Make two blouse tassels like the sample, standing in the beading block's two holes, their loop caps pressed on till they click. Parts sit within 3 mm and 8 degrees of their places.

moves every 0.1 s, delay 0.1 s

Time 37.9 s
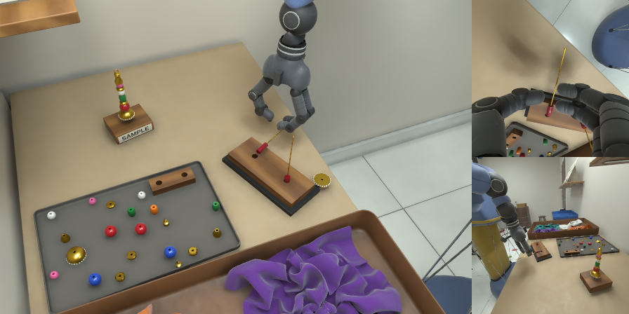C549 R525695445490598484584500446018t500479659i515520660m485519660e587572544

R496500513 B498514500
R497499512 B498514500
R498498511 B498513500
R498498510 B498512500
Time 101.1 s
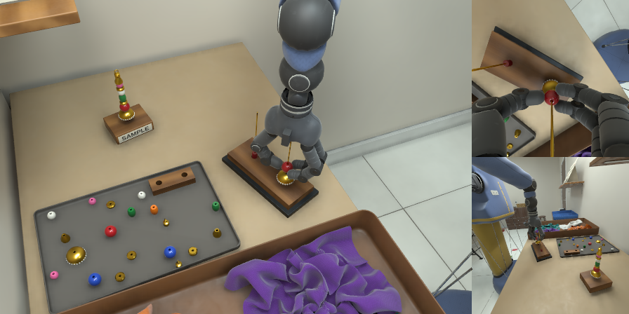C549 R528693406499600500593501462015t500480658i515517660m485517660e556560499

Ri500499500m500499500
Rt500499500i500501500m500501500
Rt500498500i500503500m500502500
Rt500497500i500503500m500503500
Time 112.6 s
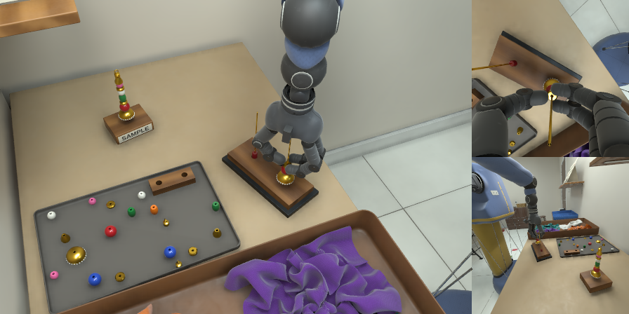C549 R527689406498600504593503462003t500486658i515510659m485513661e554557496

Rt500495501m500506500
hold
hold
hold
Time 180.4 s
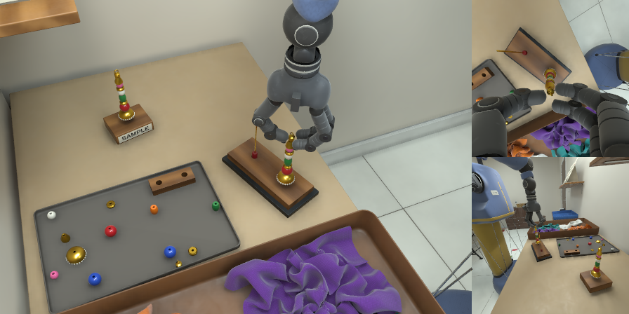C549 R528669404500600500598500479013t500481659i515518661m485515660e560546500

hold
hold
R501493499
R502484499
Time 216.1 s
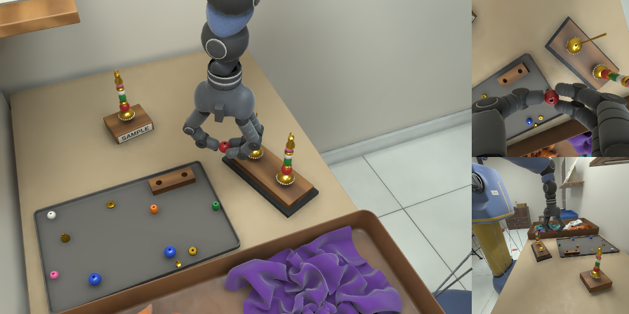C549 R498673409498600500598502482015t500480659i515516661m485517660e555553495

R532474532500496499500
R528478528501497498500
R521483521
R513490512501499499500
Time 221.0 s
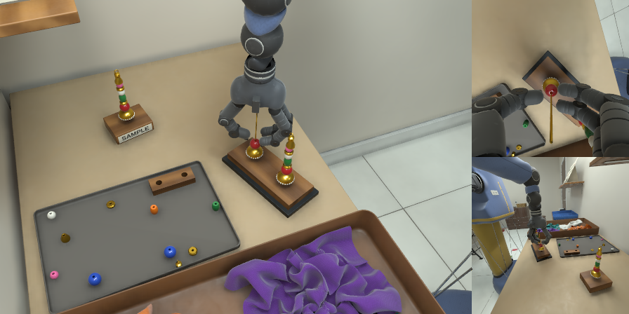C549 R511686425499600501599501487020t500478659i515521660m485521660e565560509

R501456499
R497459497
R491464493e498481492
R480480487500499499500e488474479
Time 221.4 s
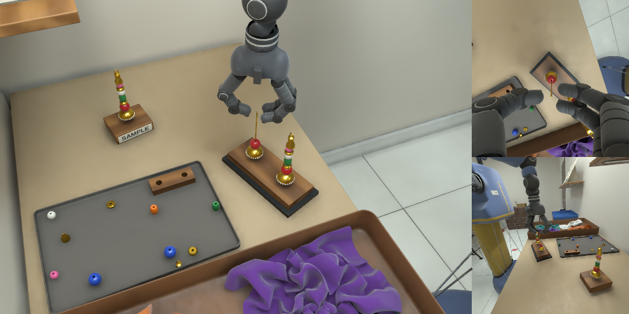C549 R510666424499600501599501487020t500478659i515521660m485521660e568550509

R469502481500498499500e477483470
R462517478501498500500e470500467
R461523478e470510469
R462523478500499501500e471513469
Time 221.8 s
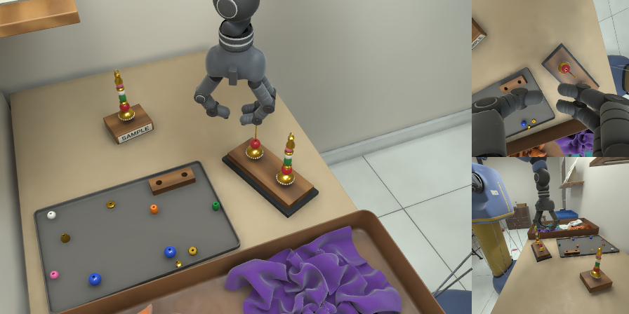C549 R498667417501600501599500490020t500478659i515521660m485521660e559545498

R463522478500498501500e472515468
R462522477e474520470
R462523477499499502500e475524470
R462523478499498502500
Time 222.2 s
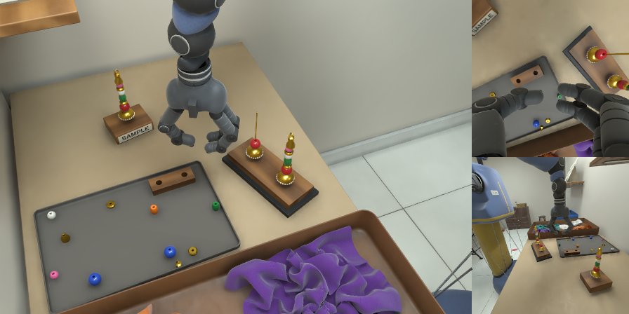C549 R480678408501600501600499491020t500478659i515521660m485521660e546551483

R462523479
R461522480500499501500
R461522483500498501500
R460521487
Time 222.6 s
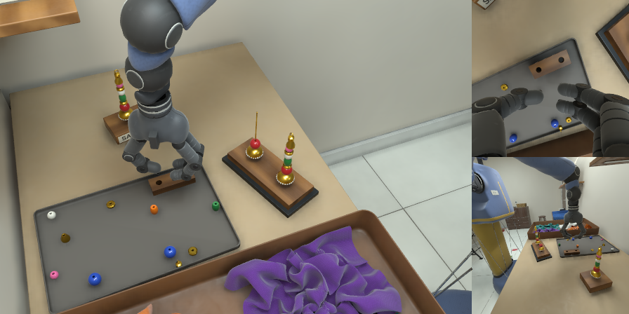C549 R463688398501600500600499494020t500478659i515521660m485521660e536559466

R460520491500499502500
R461518495500499502500e485521462
R462517499e487522463
R467514502e489522465
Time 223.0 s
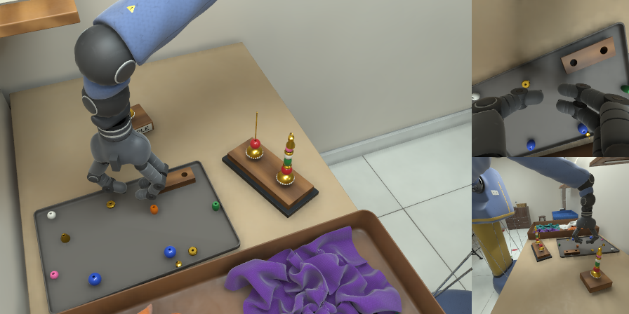C549 R445698394501600500600499496020t500478659i515521660m485521660e529568449

R475511503
R485506503
R495502502
hold
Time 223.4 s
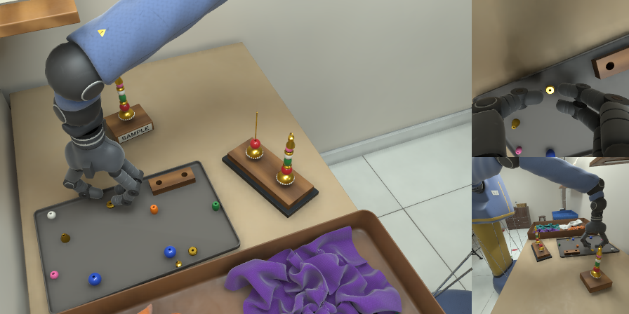C549 R433703395501600500600499496020t500478659i515521660m485521660e526574438

hold
R501498499
R501502498t500501500i500499500m500499500
R501508496t500504498i500497499m500497499
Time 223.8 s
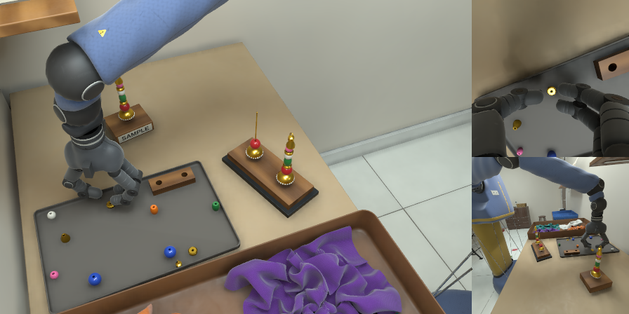C549 R432703395500600500600500496020t500478659i515521660m485521660e526574438

R501512496t500502499i500499499m500499499
R501513498t500504498i500497499m500497499
R502510500t500500501i500499500m500499500
R502503500t500502499i500498499m500498499
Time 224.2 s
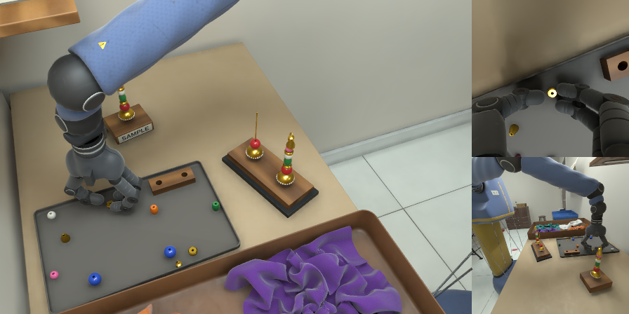C549 R432709394500600500600500496015t500481657i515518659m485518659e525578436

Rt500499501i500501501m500501501
Rt500499501
Rm500501501
Rt500504501i500496501m500495501
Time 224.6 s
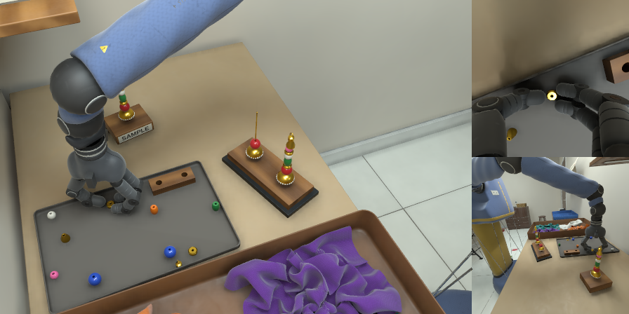C549 R432710394500600500600500496015t500481659i515519660m485519660e525578437

Rt500505500m500495500
Rt500505500i500495500m500495500
Rt500504500i500495500m500494500
Rt500501500i500495500m500495500
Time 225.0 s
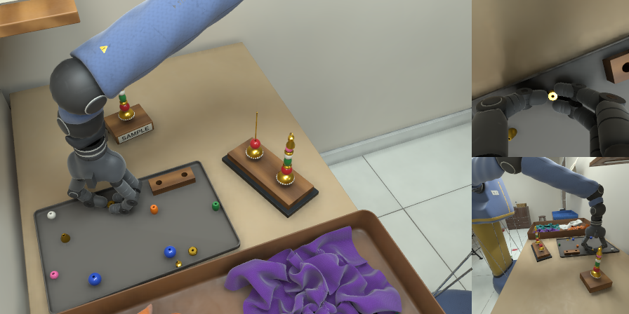C549 R432710394500600500600500496007t500485659i515514660m485514660e525578437

Rt500498500i500495500m500500499
Ri500494499m500502499
Rt500502499i500499499m500499499
Rt500504498i500499498m500496499
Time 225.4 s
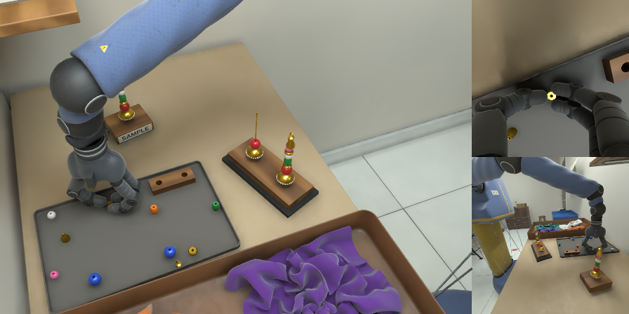C549 R432710394500600500600500496005t500484659i515510661m485513660e525578437

hold
R501495499t500503499
R502486500
R506479505
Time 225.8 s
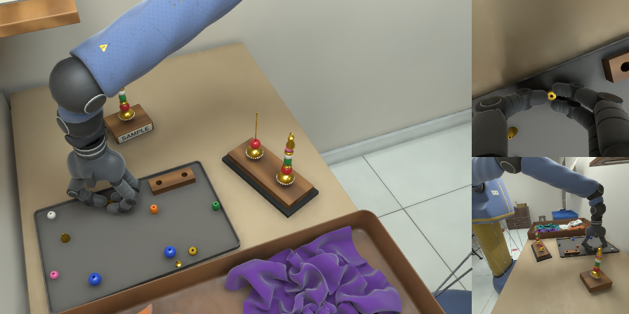C549 R432708394500600500600500496004t500485658i515512660m485511660e525578437

R514476514
R522479523
R525481529
R528483529
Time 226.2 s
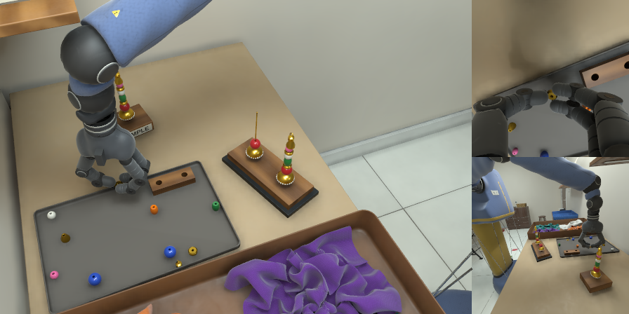C549 R440699403499600500600501496003t500485659i515512660m485510660e530569453

R529482528
R532481525e516486535
R536480522e518485535
R539479519e520486535
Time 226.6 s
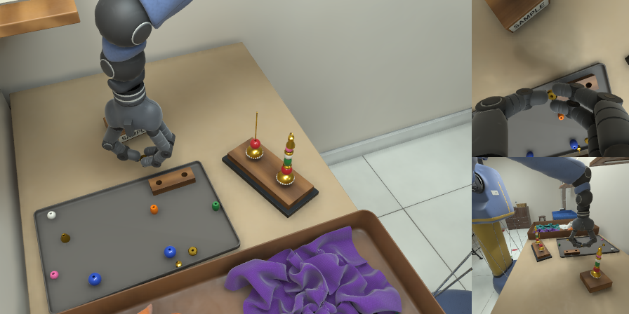C549 R452692414499600500600501496003t500485659i515512660m485510660e536563467

R542479515e521487534
R544478510
R546477506
R547477504
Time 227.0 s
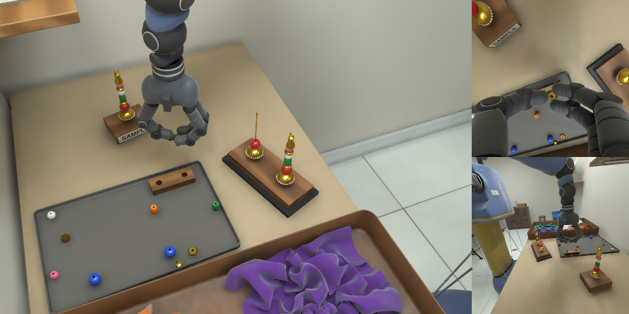C549 R473681421498600500600502496003t500485659i515512660m485510660e550554489

R548477503e522491526
R548477502e522490524
R548477502e522491523
R547477502e522493522
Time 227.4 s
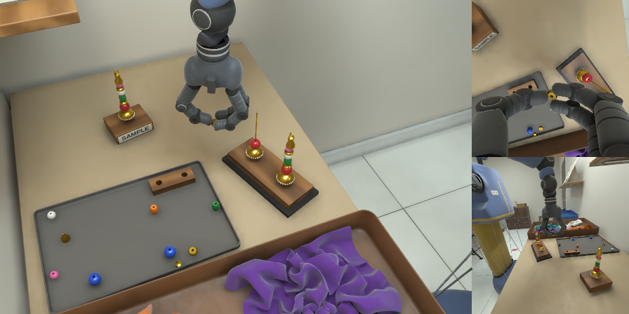C549 R492673422498600500600502496003t500485659i515512660m485510660e558550499

R545478502e522495521
R539481502e519498518
R529486501e513498512
R518491500
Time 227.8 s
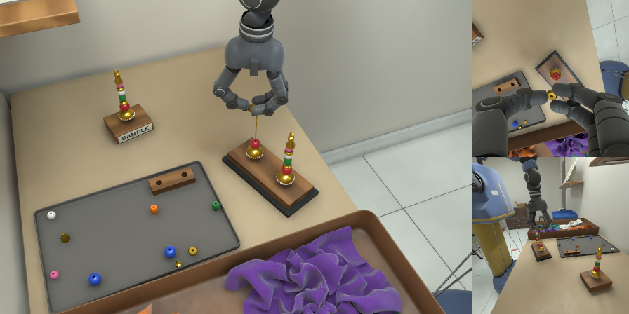C549 R511664424498600500600502496003t500485659i515512660m485510660e570547510

hold
R502498498
R501499499
hold
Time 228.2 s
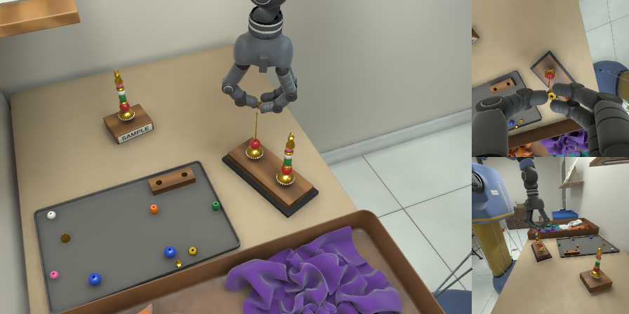C549 R512663424499600500600501496003t500485659i515512660m485510660e570547510

hold
R502498500495500504500
R503498501490500509500
R504497503489500512500
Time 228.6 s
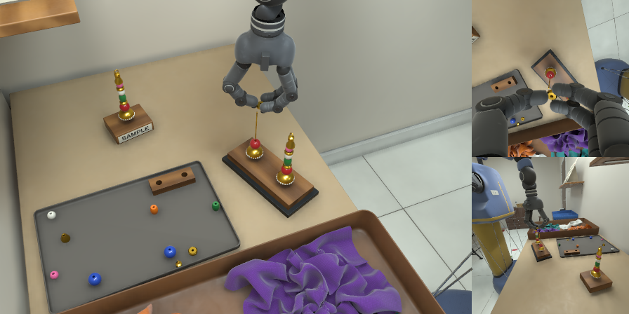C549 R513663424495600495600504496003t500485659i515512660m485510660e573548513

R504497502489500511500
R502498500493500507500
hold
hold
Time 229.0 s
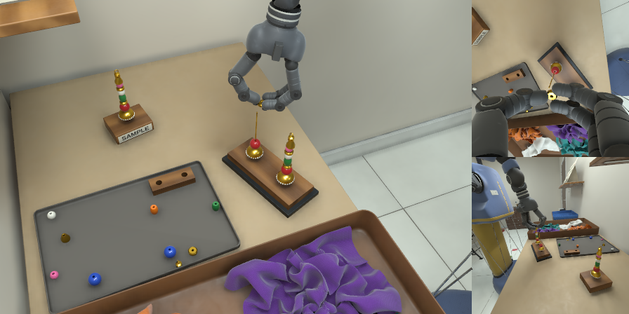C549 R513663425483597483598517494003t500485659i515512660m485510660e586557526

hold
hold
hold
R502498500
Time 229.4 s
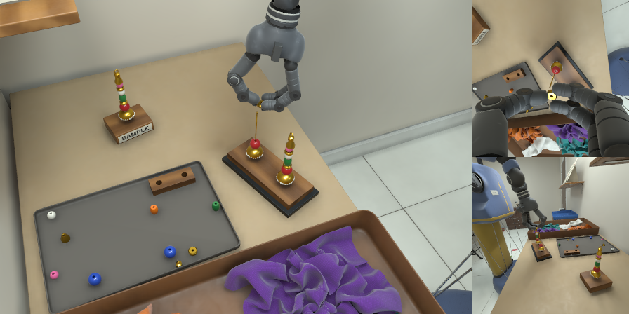C549 R513663425483597483598516494003t500485659i515512660m485510660e587557527

R502499500
hold
hold
hold
R499501499
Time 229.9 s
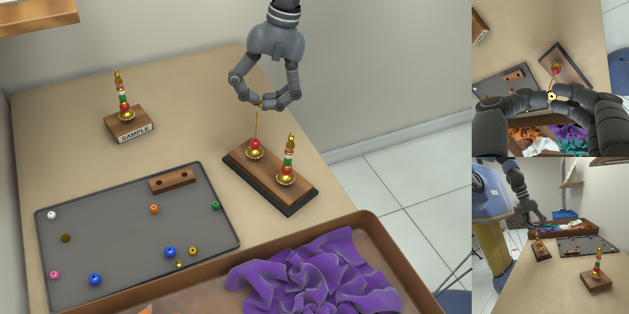C549 R513663425483597483598516494003t500485659i515512660m485510660e587557527

R496504498500500501500
R495505498
R497504499
R500503499
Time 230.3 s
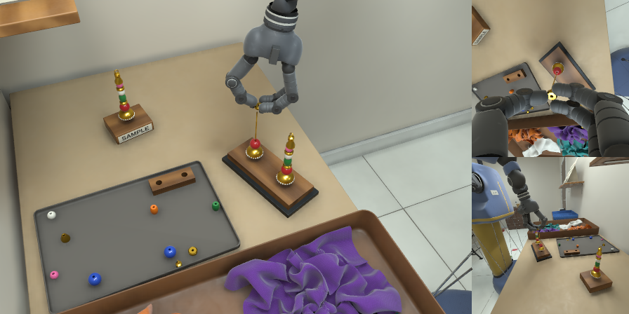C549 R511665425482597483598517494003t500485659i515512660m485510660e586558526

R501502498
R501502498
R501503499
R501505499
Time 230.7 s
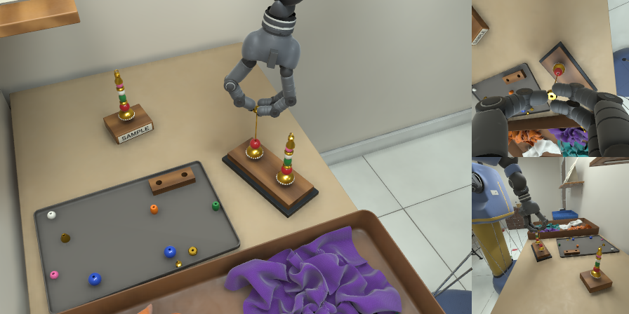C549 R511667425482597482598517494003t500485659i515512660m485510660e585559526

R502507499e501504502
R502514499e500506502
R501521499e498509501
R500528499e496512500
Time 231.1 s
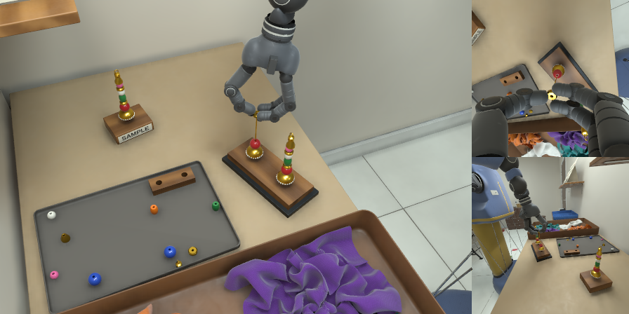C549 R511672425482597482598517494003t500485659i515512660m485510660e585560526

R501532500e495513499
R501530500
R501523499e499517503
R502512499e501514503
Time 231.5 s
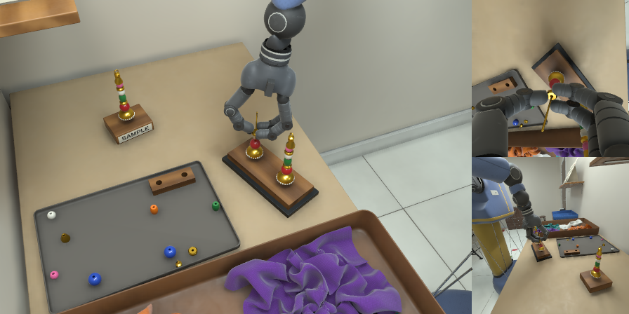C549 R511687425482597483598517495003t500485659i515512660m485510660e581566524

R502503499
hold
hold
hold
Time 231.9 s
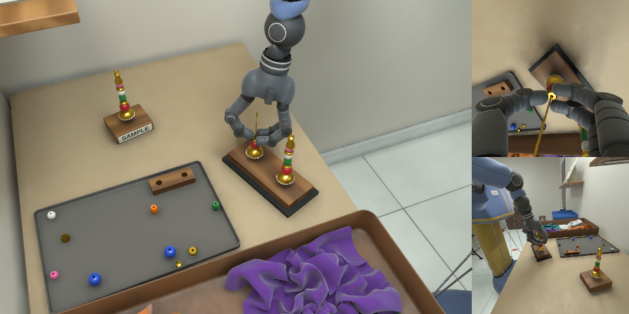C549 R511689425482597482598517494003t500485659i515512660m485510660e581568525

hold
R500498499
R500498498
hold
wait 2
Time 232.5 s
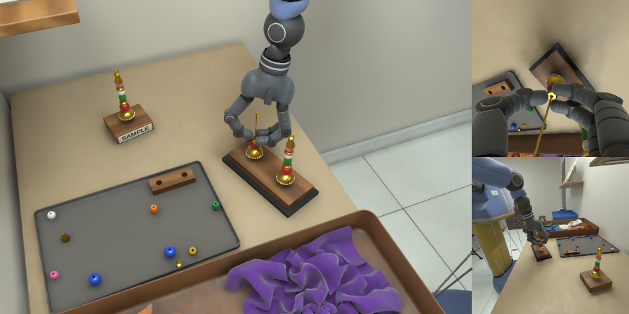C549 R511689424482597482598517494003t500485659i515512660m485510660e581567524

Rt500501499i500499500m500499499
Rt500499500i500499500m500499500
Rt500498500i500502500m500502500
Rt500497500i500503500m500503500
Rt500496500i500505500m500505500
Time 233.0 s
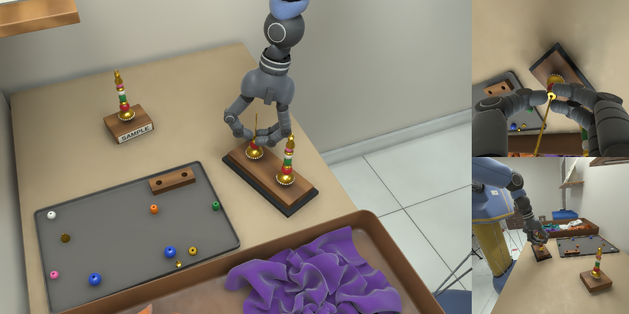C549 R511689424482597482598517494005t500484659i515512660m485511660e581567524

Rt500496500i500505500m500507500
Ri500504500
Rt500499500i500503500
hold
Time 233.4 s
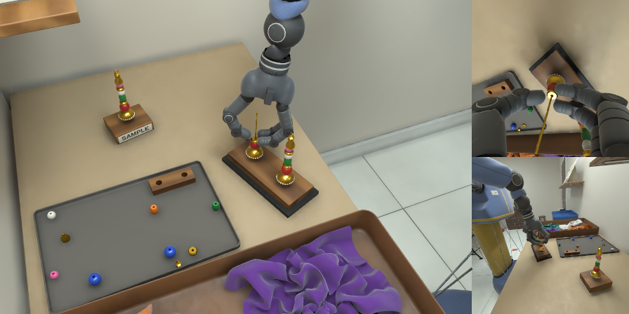C549 R511689424482597482598517494014t500480659i515517660m485517660e581567524

hold
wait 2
R501489499t500498500i500502500m500502500
R501477499
R501466499m500502500
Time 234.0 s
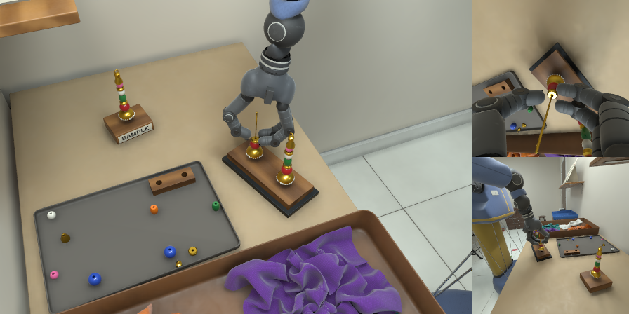C549 R511687424482597482598517494017t500480659i515519660m485519660e581567525

R501459498e509486505
R501457499500501499500e507485502
R500459498500503499500e505485500
R496469492500509498500
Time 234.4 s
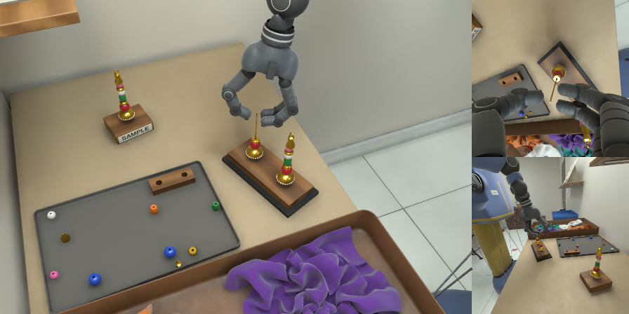C549 R511671424482597482598517494020t500478659i515520660m485520660e585561526

R493481486501514497500
R490494482501517497500
R488504480500518497500
R488509481500518497500
